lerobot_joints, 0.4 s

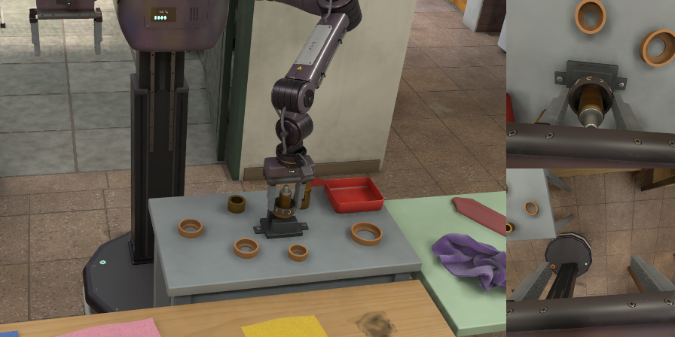R joints -16 146 33 100 -82 53 129, 448 -284 439, 0 0 -100, 0 -100 0, 110. L joints 95 28 -120 76 -64 11 -41, 559 193 76, 0 0 -100, 0 -100 0, 56. Torso joints 803. Base. Camera 1930 -336 1094, -80 26 -53, 26 96 8
{"right_j1.pos": -16.4, "right_j2.pos": 146.2, "right_j3.pos": 33.0, "right_j4.pos": 99.9, "right_j5.pos": -81.8, "right_j6.pos": 52.6, "right_j7.pos": 129.5, "right_grip.pos": 100, "left_j1.pos": 95.4, "left_j2.pos": 28.0, "left_j3.pos": -120.2, "left_j4.pos": 75.9, "left_j5.pos": -63.9, "left_j6.pos": 10.9, "left_j7.pos": -40.9, "left_grip.pos": 51, "t1.pos": 802.7, "forward.pos": 0.0, "left.pos": 0.0, "turn_left.pos": 0.0}

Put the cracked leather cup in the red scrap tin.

{"right_j1.pos": -16.3, "right_j2.pos": 146.2, "right_j3.pos": 33.0, "right_j4.pos": 100.0, "right_j5.pos": -81.9, "right_j6.pos": 52.6, "right_j7.pos": 129.5, "right_grip.pos": 100, "left_j1.pos": 99.5, "left_j2.pos": 29.6, "left_j3.pos": -118.6, "left_j4.pos": 78.9, "left_j5.pos": -67.8, "left_j6.pos": 12.4, "left_j7.pos": -40.5, "left_grip.pos": 48, "t1.pos": 802.6, "forward.pos": 0.0, "left.pos": 0.1, "turn_left.pos": 0.0}
